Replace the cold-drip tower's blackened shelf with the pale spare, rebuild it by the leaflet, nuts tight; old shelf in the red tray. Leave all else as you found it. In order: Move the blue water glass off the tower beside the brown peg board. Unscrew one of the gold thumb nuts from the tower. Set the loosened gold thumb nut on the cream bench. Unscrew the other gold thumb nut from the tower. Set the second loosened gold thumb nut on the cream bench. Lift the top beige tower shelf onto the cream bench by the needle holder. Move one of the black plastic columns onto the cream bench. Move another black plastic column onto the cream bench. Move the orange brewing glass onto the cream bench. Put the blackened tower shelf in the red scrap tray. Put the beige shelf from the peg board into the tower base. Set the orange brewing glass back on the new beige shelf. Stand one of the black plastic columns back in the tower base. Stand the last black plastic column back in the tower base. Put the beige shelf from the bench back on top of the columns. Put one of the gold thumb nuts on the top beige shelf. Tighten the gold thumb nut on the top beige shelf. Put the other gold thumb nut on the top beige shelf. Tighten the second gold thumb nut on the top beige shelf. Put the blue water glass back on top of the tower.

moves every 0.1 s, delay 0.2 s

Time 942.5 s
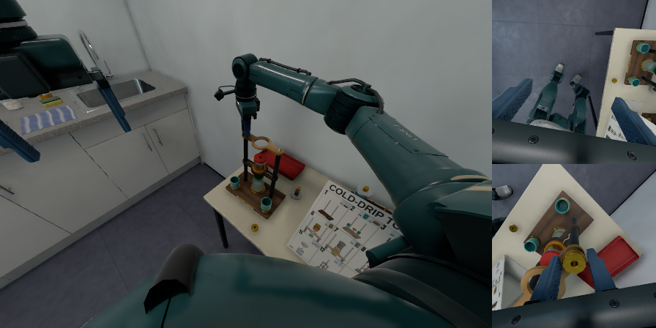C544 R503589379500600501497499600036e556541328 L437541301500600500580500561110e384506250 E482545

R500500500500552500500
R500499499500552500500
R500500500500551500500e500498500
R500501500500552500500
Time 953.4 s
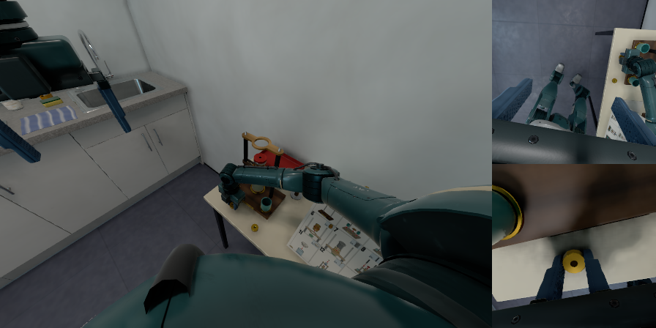C544 R489666347500600500575500434029e549584313 L437541301500600500580500561110e384506250 E482545

hold
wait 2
R500491500500500500540e504494504
R500480500500500500540e508490507
R501470500500497500540e512487509
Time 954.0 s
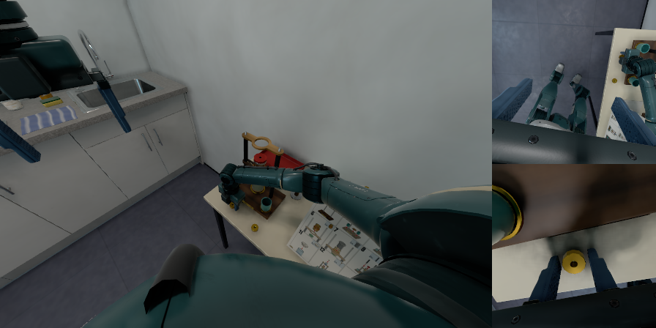C544 R489666347500600500575500434038e550583314 L437541301500600500580500561110e384506250 E482545

R502463499500494500538e514485510
R503456498500490500500e516481511
R504451497500487500500
R504450497499486499500
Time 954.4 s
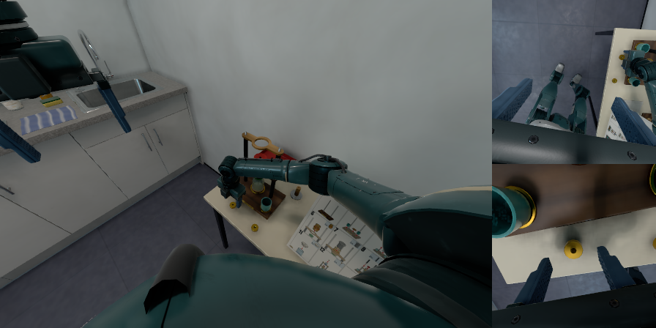C544 R489652347500600501579501439072e556577318 L437541301500600500580500561110e384506250 E482545

R504449497499486499500
R504449497500486500500
R504448497500485500500
R504449497499485499500e506474508
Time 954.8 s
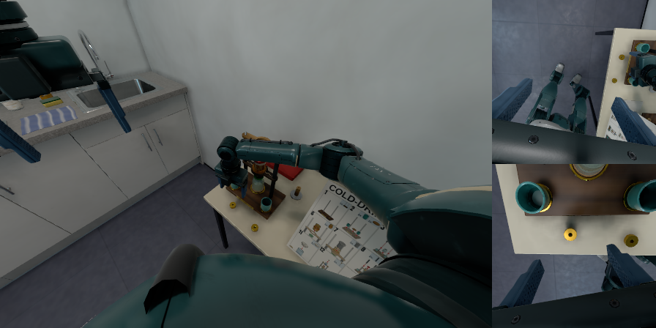C544 R491630345500600500590500456088e561568322 L437541301500600500580500561110e384506250 E482545

R504451497499485499500
R506454500500484500500
R509458504500483500500
R515459511500484500500
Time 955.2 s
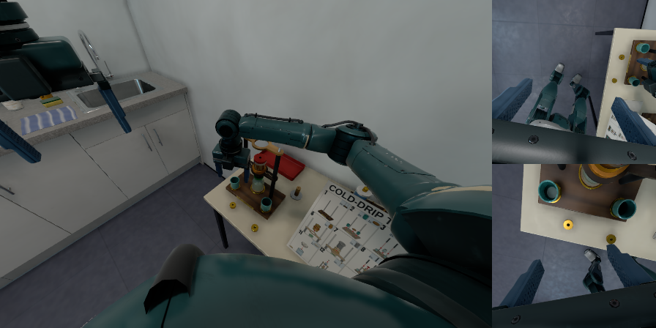C544 R492608344500600500598500478088e564558325 L437542301500600500580500561110e384506250 E482545

R521460518499485499500
R526466524499487499500
R530473529500487500500
R532477533500487500500
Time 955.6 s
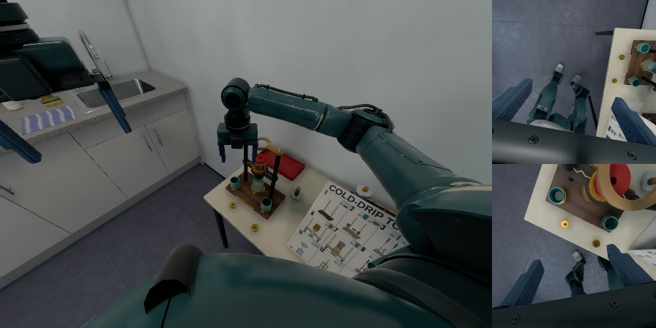C544 R499591350500600500600500501088e569550325 L437542301500600500580500561110e384506250 E482545

R531480533500487499500
R527483529500488499500e508486499
R521487522500490500500e507487499
R512493512e504495499
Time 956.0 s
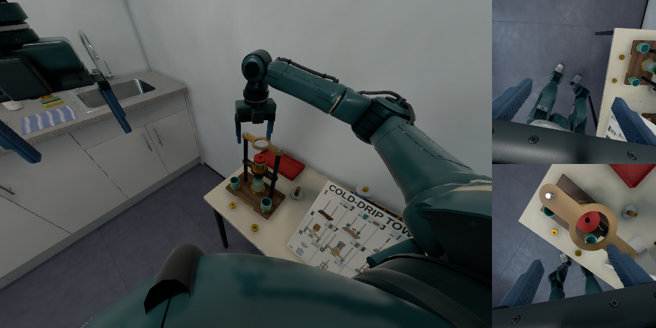C544 R513581363500600500598500520088e574544325 L437542301500600500580500561110e384506250 E482545

R504498504e501498500
hold
hold
R500509499
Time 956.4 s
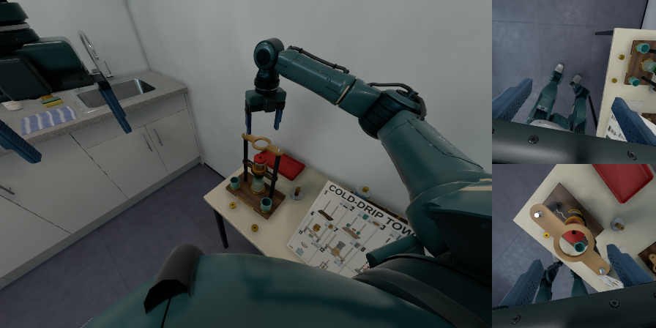C544 R517578367500600499596500527088e575541325 L437541301500600500580500561110e384506250 E482545

R500518499
R500521500500499500500
R500520500
R500522499
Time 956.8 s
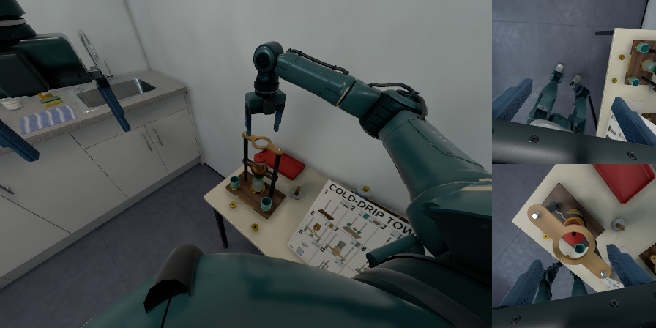C544 R517583367500600500596500527088e576544324 L437541301500600500580500561110e385506250 E482545

R500522500
R500514500
R500505500
hold
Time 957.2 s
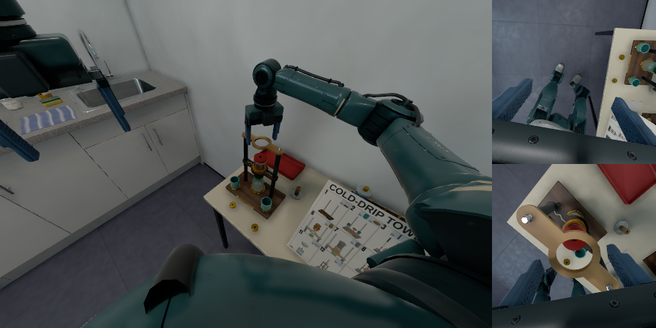C544 R517591367500600500596500527088e576548324 L437541301500600500580500561110e385506250 E482545

hold
R500500500500500500460
R500500500500500500460
R500499500500500500460
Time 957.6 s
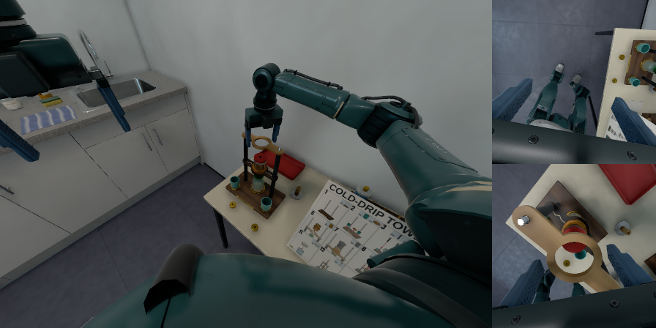C544 R517592367500600500596500527088e577548324 L437541301500600500580500561110e385506250 E482545

R500499500500500500460
R500500500500500500490
R500500500500500500490
R500500500500500500490
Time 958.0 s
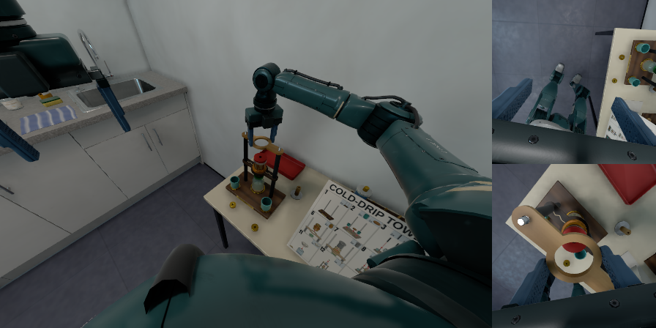C544 R517592367500600500596500527071e577548324 L437541301500600500580500561110e385506250 E482545

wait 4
R500492500
R500484500
R500481500
R502481500500501500500
R510475501500503500500
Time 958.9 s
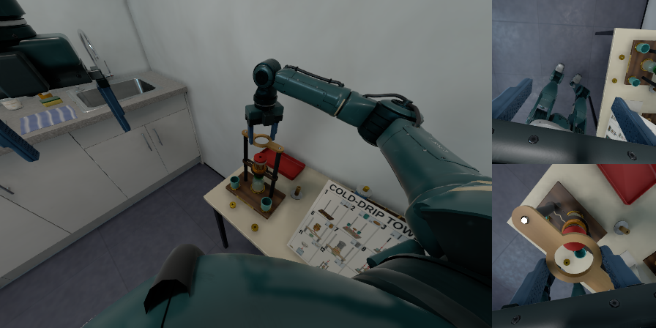C544 R517588367500600500596500527071e576546324 L437541301500600500580500561110e385506250 E482545

R520473501500504500500
R534480502500506500500
R543495502500508499500
R539513502500511500500e529504487
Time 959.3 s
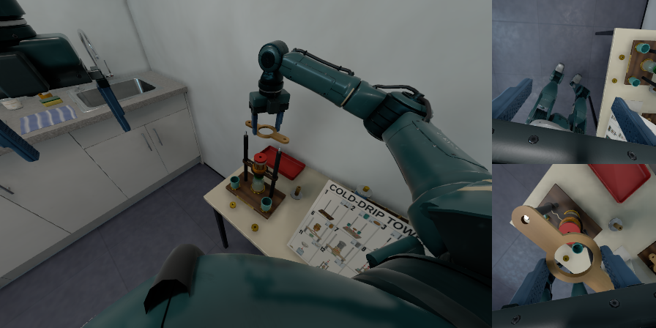C544 R523577367500600500597500523071e582542322 L437541301500600500580500561110e385506250 E482545

R531529501500512500500e524508488
R527539501499512500500
R528544501500511500500
R529546502500511500500
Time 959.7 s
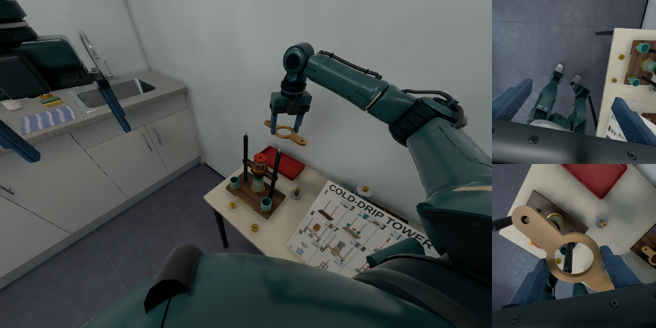C544 R539585367500600500600500507071e593546317 L437541301500600500580500561110e384506250 E482545

R530547501500511500500
R530546501500511500500
R529545501500511500500
R529545501500511500500
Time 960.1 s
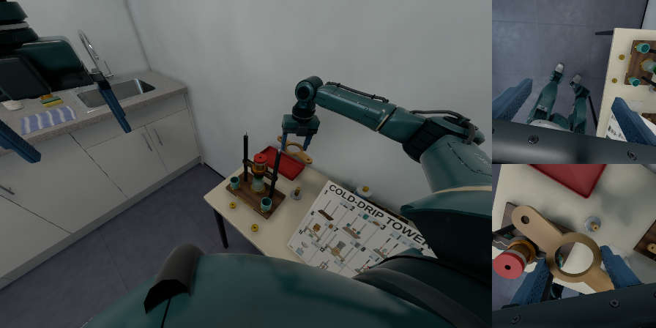C544 R552605368500600500600500490071e600553311 L437541301500600500580500561110e384506250 E482545

R530545501500511500500e509508490
R530546501500511500500e507509491
R529545501501510500500e504510494
R529546501500511500500
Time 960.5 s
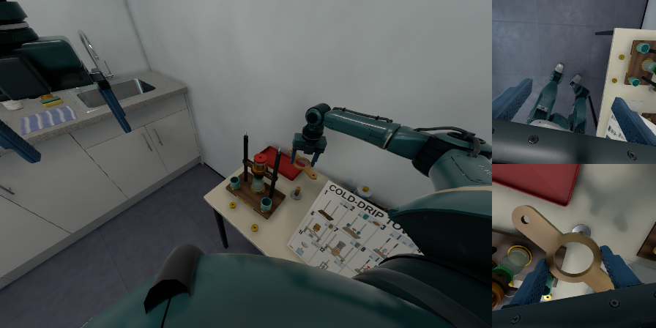C544 R565625368500600499597500474071e604557307 L437541301500600500580500561110e384506250 E482545

R529544501500511500500
R527543501500511500500
R523539501501511500500
R517538500501507499500
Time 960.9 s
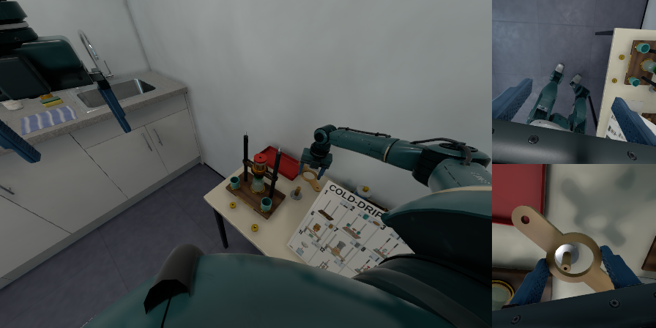C544 R579646369500600499590500457071e603563305 L437541301500600500580500561110e384506250 E482545

R512538500
R505531500500500500500
R501522500
R500515500
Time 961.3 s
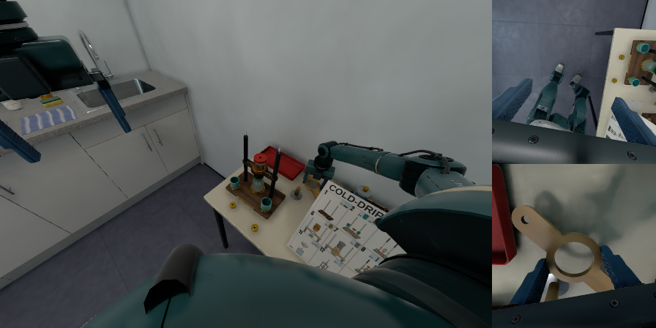C544 R584660369500600500587499451071e598571305 L437541301500600500580500561110e384506250 E482545

R500510499
R500505500
hold
hold
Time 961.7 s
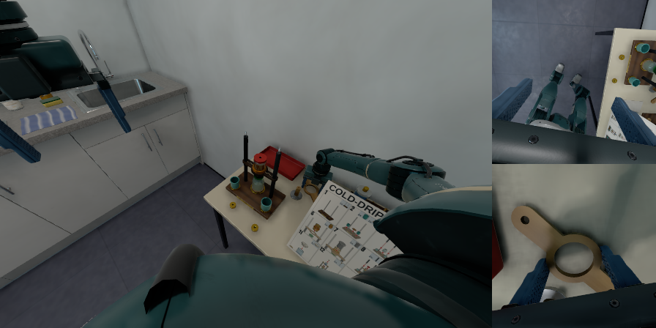C544 R584666369500600500587500451071e596573306 L437541301500600501580500561110e385506251 E482545

R500502500500500500510
R500499500
hold
hold
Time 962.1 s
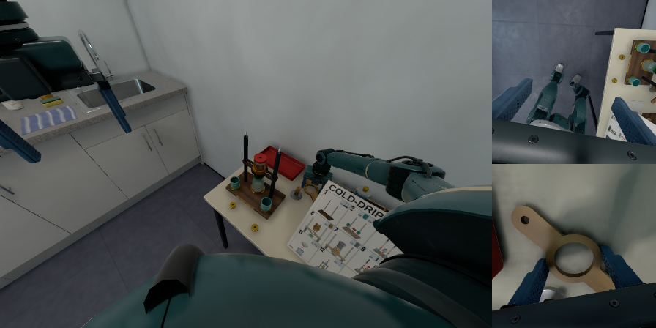C544 R584666369500600500587500451081e596573306 L437541301500600500580500561110e384506250 E482545

hold
hold
R500495500
R499488500
R492474498500501500500
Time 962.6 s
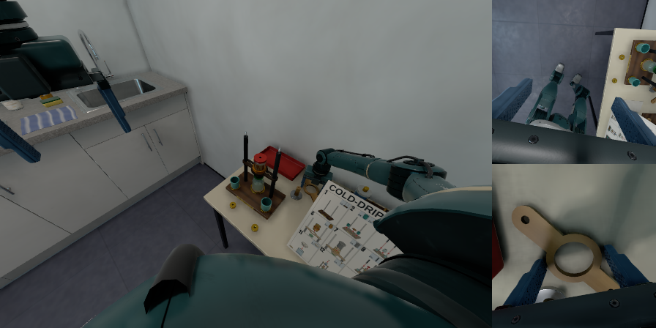C544 R584665369500600500587500451081e597572305 L437541301500600500580500561110e384506250 E482545

R484462496500502500500e517478498
R477456494500503500500
R473456492499503500500
R471456491499503500500
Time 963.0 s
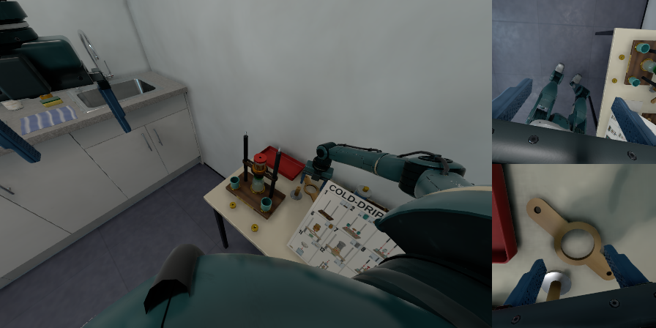C544 R580653368500600500586500450081e603565304 L437541301500600500580500561110e384506250 E482545

R471457492500504500500
R471457492500504500500
R470456492500503500500
R471457492499503500500
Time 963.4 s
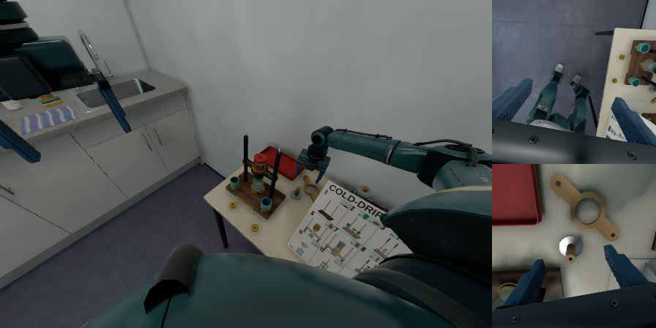C544 R567634364500600500583500445081e606559304 L437541301500600500580500561110e384506250 E482545

R471457492499503500500
R470457492500503500500e494487509
R470457491500503500500
R471458491499504500500
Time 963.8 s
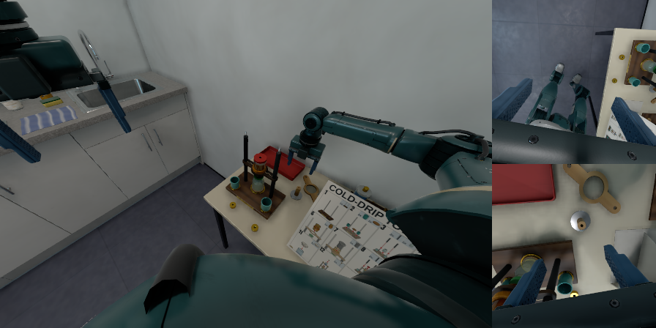C544 R554615361500600500581500441081e604554307 L437541301500600500580500561110e384506250 E482545

R471457492499504500500
R470457492500503500500
R471458492500503500500
R476465493500503500500
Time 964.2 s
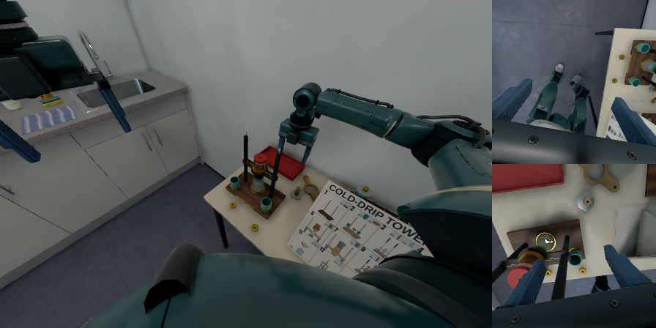C544 R541596357501600500577500437081e598550313 L437541301500600500580500561110e384506250 E482545

R481472495
R490485497499501500500
hold
hold
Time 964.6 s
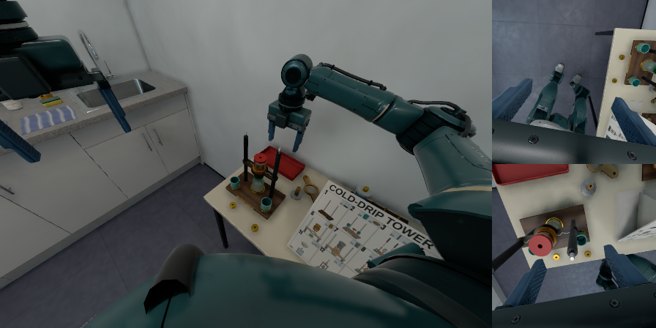C544 R532582355501600500575500434081e592547317 L437541301500600500580500561110e384506250 E482545

R500501500
hold
hold
R500514500500500500460
R500527500
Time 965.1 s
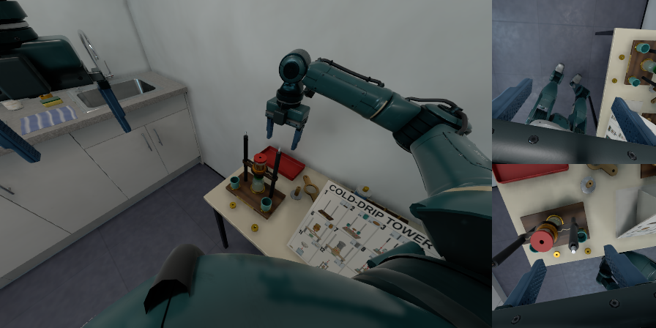C544 R531582354501600500575499434081e592547317 L437541301500600500580500561110e384506250 E482545

R500532500
R499530500e503507497
R499527500
R500524500501500501500
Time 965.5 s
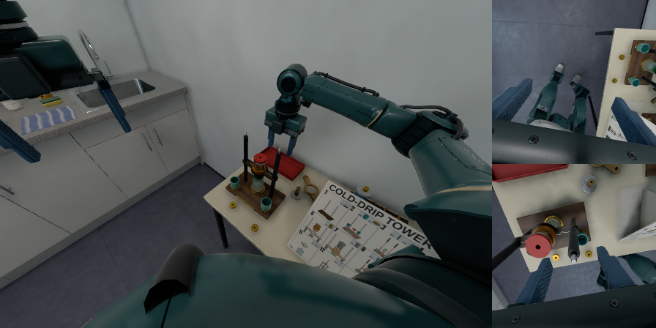C544 R531593354501600499575499434053e593551316 L437541301500600500580500561110e384506250 E482545

R500521500
R500518499
R500511500
R500504500
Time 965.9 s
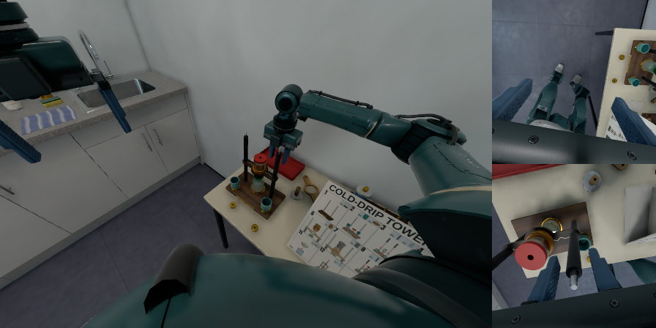C544 R531603355500600500575500434041e594554315 L437541301500600500580500561110e384506250 E482545

hold
hold
R500500500500500500460
hold
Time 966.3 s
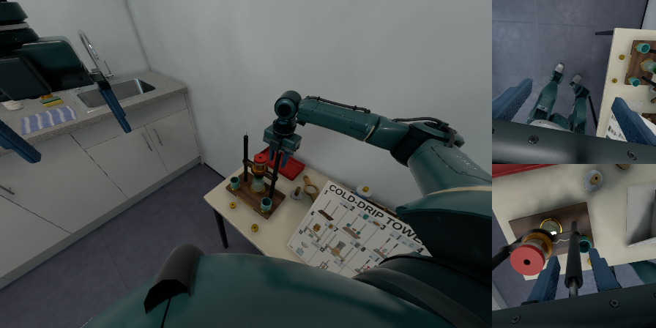C544 R531605354500600500575500434041e594554315 L437541301500600500580500561110e384506250 E482545

hold
hold
hold
hold
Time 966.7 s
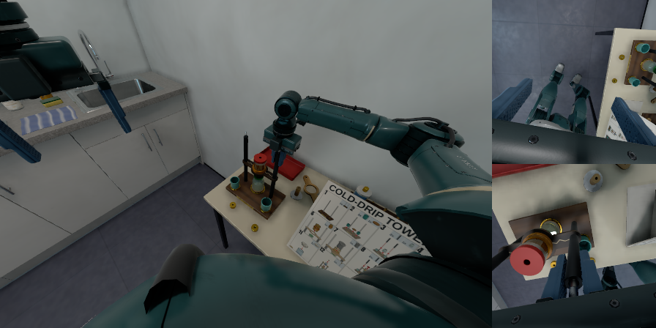C544 R531605354500600500575500434017e594554315 L437541301500600500580500561110e384506250 E482545

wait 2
R500484500
R500468500
R500460500
R500461500
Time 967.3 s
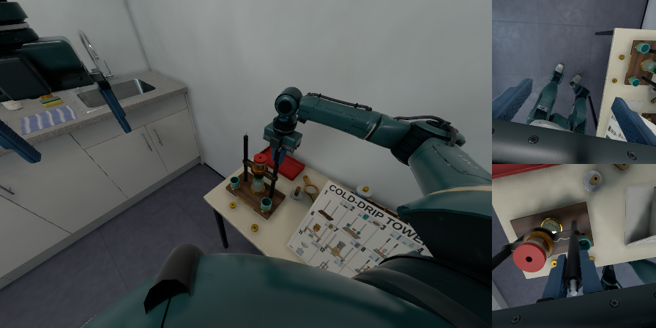C544 R531599354500600500575500434017e594552315 L437541301500600500580500561110e384506250 E482545

R500462500
R500461500e497482504
R500462500e497475504
R501462500500500499500e497472504
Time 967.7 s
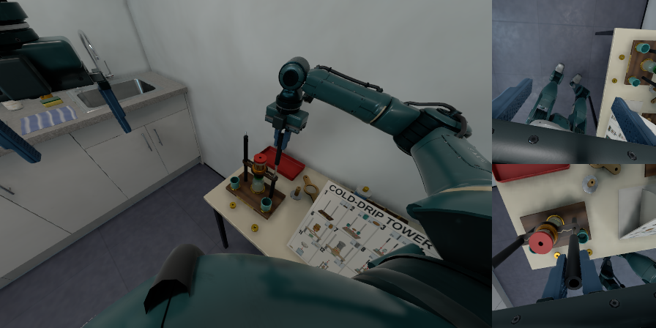C544 R531582354500600500575501434017e593546317 L437541301500600500580500561110e384506250 E482545

R501461500e496470502
R499464499e497468500
R490478491e495472500
R481496482e495486501
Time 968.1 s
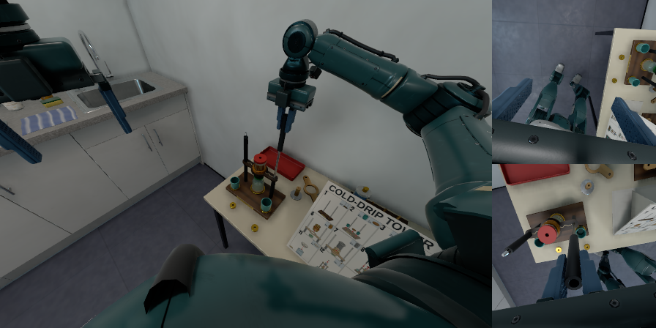C544 R531566354500600500575500434017e592533317 L437542301500600500580500561110e384506250 E482545

R481522481e497502502
R485543485
R488552488
R488553488
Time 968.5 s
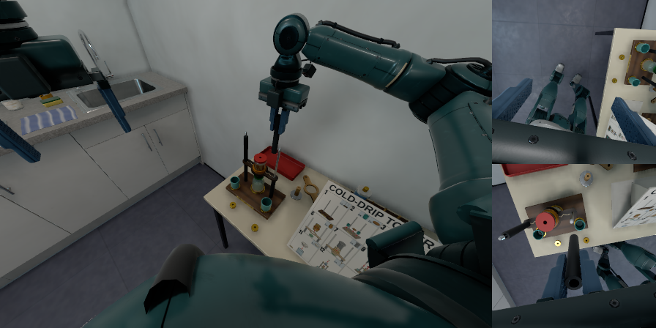C544 R524573347501600500575500434017e590532318 L437541301500600500580500561110e385506251 E482545

R487552487
R487551487
R487552488
R487552488
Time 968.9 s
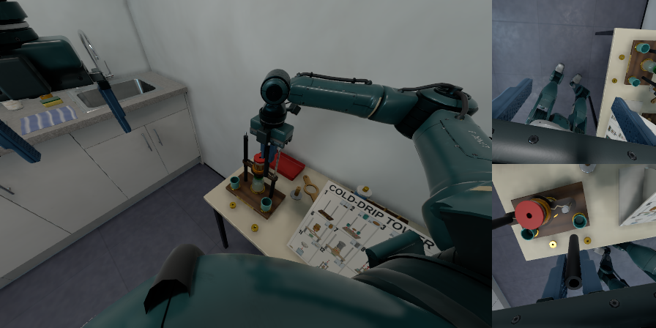C544 R518595342501600500575500434017e589542319 L437541301500600500580500561110e384506251 E482545

R488551488
R487552487
R488551488500500501500
R488550488
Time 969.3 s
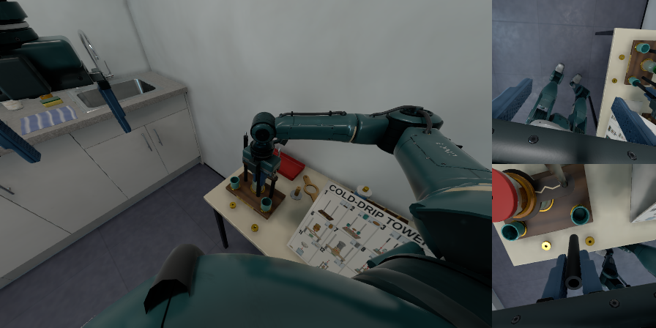C544 R513618337501600500575499434017e584552320 L437541301500600500580500561110e384506250 E482545

R491547491
R494541495e489517499
R497532498
R499522499
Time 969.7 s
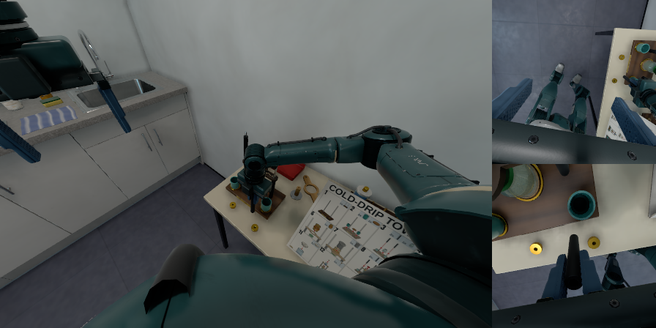C544 R509638333501600500575500434017e579562320 L437541301500600500580500561110e384506250 E482545

R501515500
R500510500
R500505500
hold
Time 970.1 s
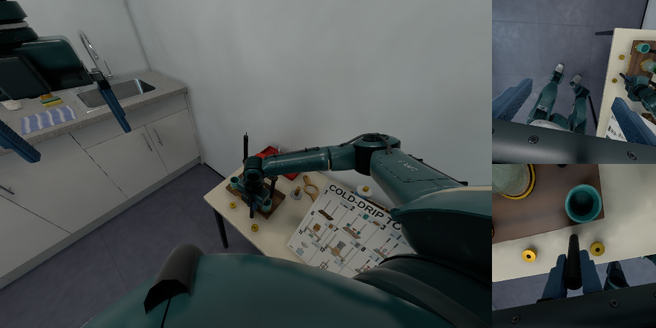C544 R509646333500600500575500434017e577566319 L437541301500600500580500561110e384506250 E482545

hold
R500501500
hold
R500502500
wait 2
R500501500500500500515
hold
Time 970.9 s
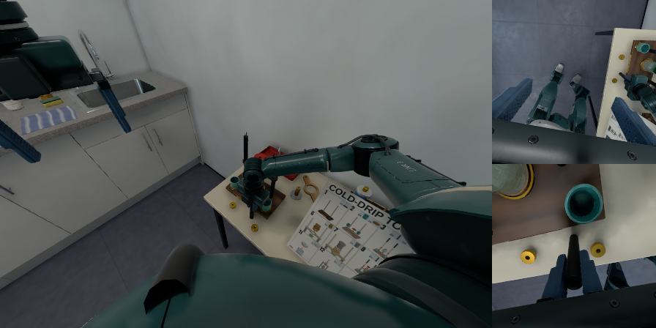C544 R509646334500600500575500434017e577566319 L437541301500600500580500561110e384506251 E482545

R500500500
hold
hold
hold
R500488500500500500508
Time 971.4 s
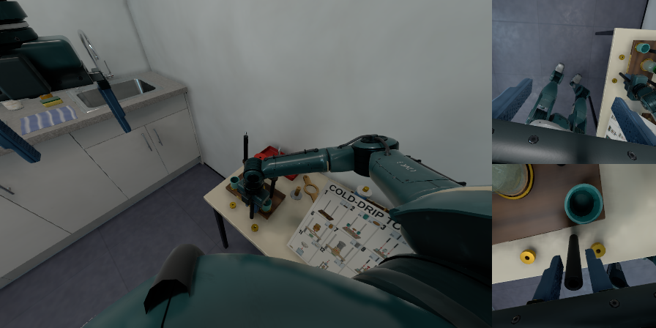C544 R509646333500600500575500434032e577566319 L437541301500600500580500561110e384506250 E482545

R500476500
R500469501
R500467502
R496464509e500480506
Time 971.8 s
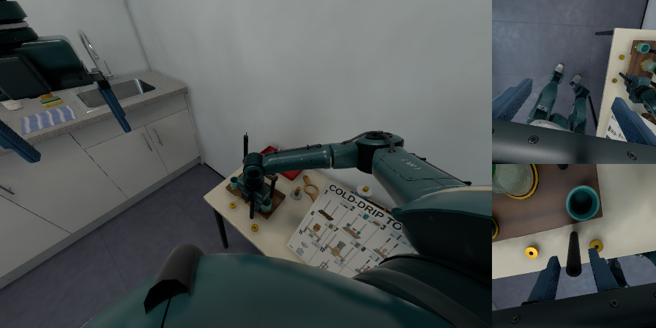C544 R509638333500600500575500434040e579562320 L437541301500600500580500561110e384506250 E482545

R492462517
R488462525
R485463529
R485464530
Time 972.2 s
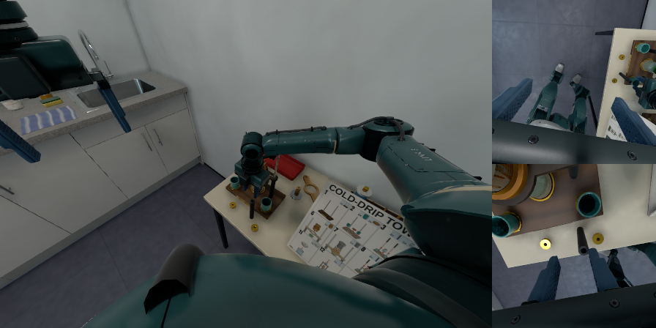C544 R506622340500600500575500434040e577555323 L437541301500600500580500561110e384506250 E482545

R485463531
R487464532
R490464534
R495465535
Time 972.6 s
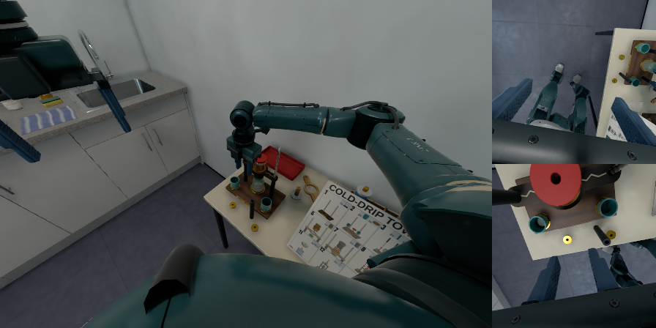C544 R500606354500600500575500434040e568548326 L437541301500600500580500561110e384506250 E482545

R500466536
R505467537e485479503
R508469536
R510474531
